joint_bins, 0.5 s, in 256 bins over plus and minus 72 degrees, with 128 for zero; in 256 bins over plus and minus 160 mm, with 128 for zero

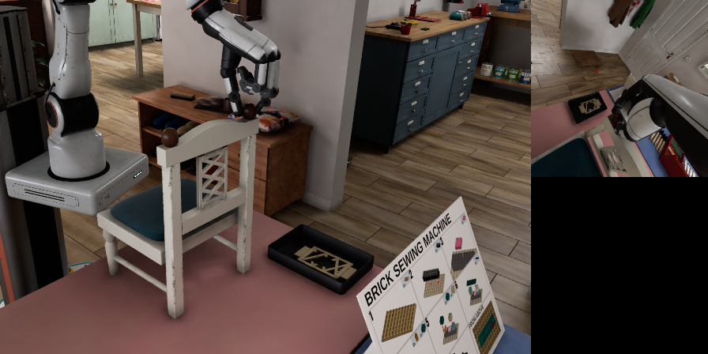R joints 26 9 78 3 76 -66, 636 -174 1144, 1 -1 -100, 97 22 1, 6, tips 7 47 176, 33 85 178, 10 63 105, -14 58 94, -30 57 85. Torso joints 410. Base. Camera 955 -1099 1460, -26 86 -44, 95 31 5

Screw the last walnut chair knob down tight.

128 128 128 128 128 128 21 133 121 129 121 135 129 128 128 128 128 128 128 128 128 128 128 128 128 128
